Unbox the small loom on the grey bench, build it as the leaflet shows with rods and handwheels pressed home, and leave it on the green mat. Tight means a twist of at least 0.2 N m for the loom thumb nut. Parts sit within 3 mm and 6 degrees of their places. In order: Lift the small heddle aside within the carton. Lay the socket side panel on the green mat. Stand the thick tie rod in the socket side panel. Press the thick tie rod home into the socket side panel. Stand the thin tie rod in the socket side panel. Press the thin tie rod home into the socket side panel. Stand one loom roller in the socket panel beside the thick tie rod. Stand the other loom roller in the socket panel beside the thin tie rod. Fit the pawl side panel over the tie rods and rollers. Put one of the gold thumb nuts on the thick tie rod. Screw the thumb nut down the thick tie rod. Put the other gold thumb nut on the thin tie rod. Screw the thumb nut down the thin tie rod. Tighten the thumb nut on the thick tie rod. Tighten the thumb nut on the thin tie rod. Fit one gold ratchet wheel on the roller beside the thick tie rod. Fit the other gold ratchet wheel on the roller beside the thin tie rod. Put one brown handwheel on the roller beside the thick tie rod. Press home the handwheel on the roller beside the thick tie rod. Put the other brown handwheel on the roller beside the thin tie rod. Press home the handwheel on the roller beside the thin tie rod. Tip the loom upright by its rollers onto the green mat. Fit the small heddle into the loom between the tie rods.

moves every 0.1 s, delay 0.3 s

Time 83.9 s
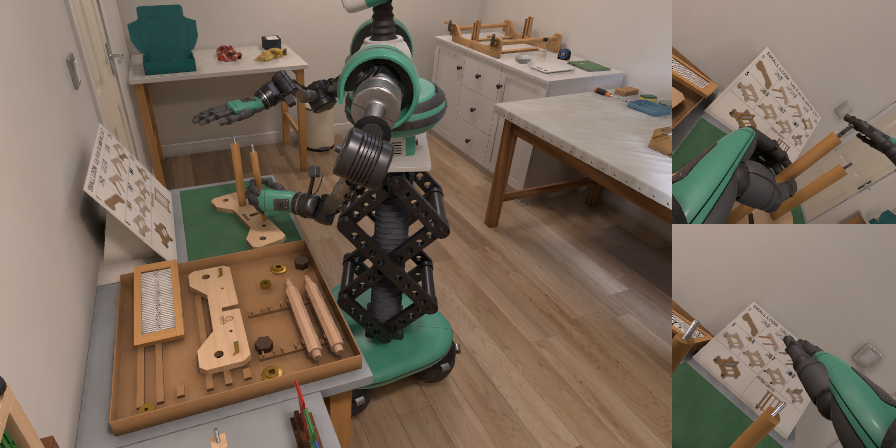C533 R423628562459588477423453457029t556604574i527643597m505653602r482645598l461621588e485629660 L446649533451501587587502549012t515466624i521440626m504439625r488441621l472442609e511592450

hold
hold
R499500499
hold
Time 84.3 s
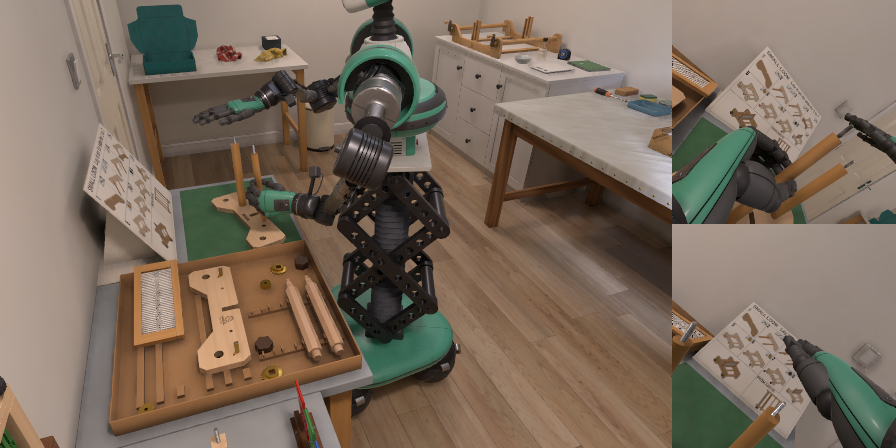C533 R423628562459588477423453457029t556604574i527643597m505653602r482645598l461621588e485629660 L446649533451502587587502549012t515466624i521440626m503439625r488440621l472442609e511592450

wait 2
L502501498499500502500
L503503496498500504500
L503503497
hold
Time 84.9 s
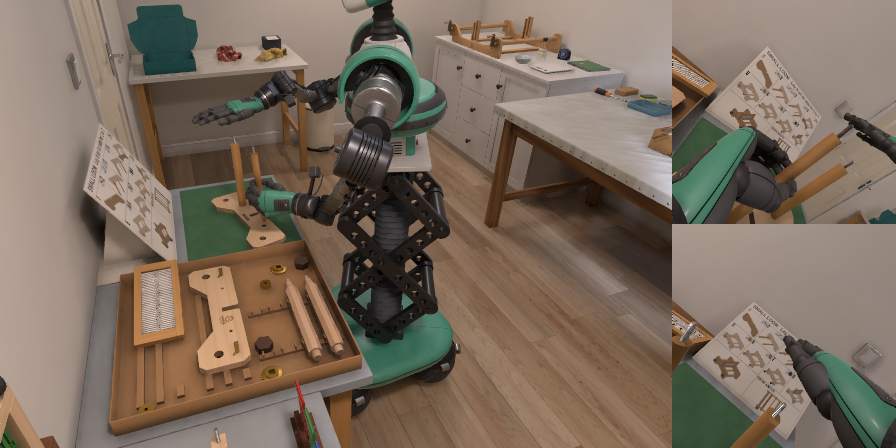C533 R423628562459588477423453457029t556604574i527643597m505653602r482645598l461621588e485629660 L446649533451502587587502549012t515466624i521440626m503439625r488440621l472442609e511592450

hold
hold
L500501500
L501503500
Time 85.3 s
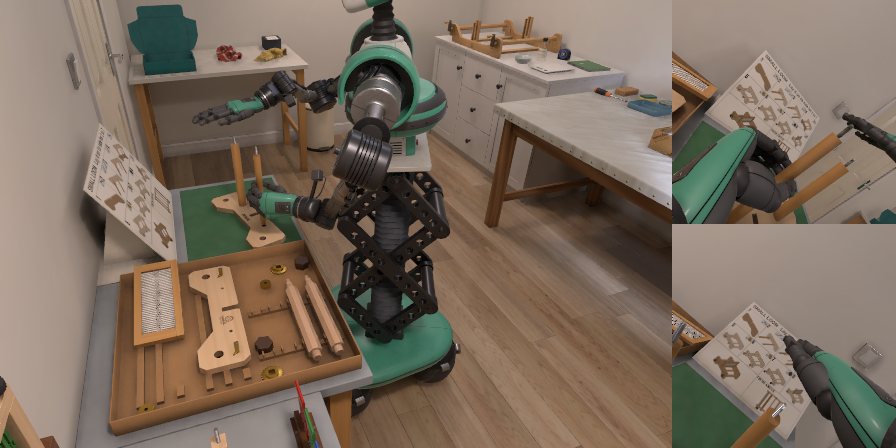C533 R423628562459588477423453457029t556604574i527643597m505653602r482645598l461621588e485629660 L446650532451502587587506549012t515466624i521440626m503439625r488440621l472442609e511593450

L501505500
L500506500
L500505500
L500505500
L500505500
